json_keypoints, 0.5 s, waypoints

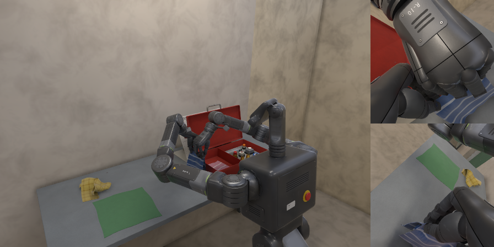R 459 48 156, 0 -1 -100, -1 100 -1, 0, tips 15 39 125, 21 51 126, 4 50 126, -13 47 122, -28 49 109. L 548 49 155, 0 0 -100, -1 100 0, 0, tips 14 -38 126, 19 -53 126, 4 -52 127, -13 -47 122, -28 -49 109. Base. Camera -499 801 782, 78 -52 -34, -56 -83 -1
{"right": {"points": [459.5, 49.0, 275.7, 459.5, 38.3, 155.8, 459.3, 58.3, 155.7], "thumb": [14.6, 39.3, 125.3], "index": [20.9, 51.0, 125.7], "middle": [3.9, 50.3, 125.7], "ring": [-12.8, 46.8, 121.6], "little": [-27.9, 48.9, 109.4]}, "left": {"points": [548.3, 49.5, 275.2, 548.0, 59.3, 155.2, 548.2, 39.3, 155.2], "thumb": [14.0, -37.8, 125.9], "index": [18.9, -53.3, 126.4], "middle": [4.1, -51.8, 126.6], "ring": [-12.6, -46.8, 122.0], "little": [-28.0, -48.5, 109.2]}, "base": [0.0, 0.0, 0.000]}

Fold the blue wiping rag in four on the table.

{"right": {"points": [459.3, 49.0, 275.8, 459.4, 38.3, 155.8, 459.2, 58.3, 155.7], "thumb": [17.7, 65.5, 114.6], "index": [19.5, 36.3, 119.8], "middle": [4.7, 43.6, 122.4], "ring": [-12.8, 46.6, 121.5], "little": [-27.8, 49.1, 109.3]}, "left": {"points": [548.2, 49.5, 275.2, 548.0, 59.2, 155.2, 548.2, 39.2, 155.2], "thumb": [18.1, -65.8, 115.1], "index": [19.5, -37.6, 120.6], "middle": [4.6, -43.6, 122.4], "ring": [-12.6, -47.6, 122.0], "little": [-27.9, -49.3, 109.1]}, "base": [-0.1, 0.1, 0.000]}
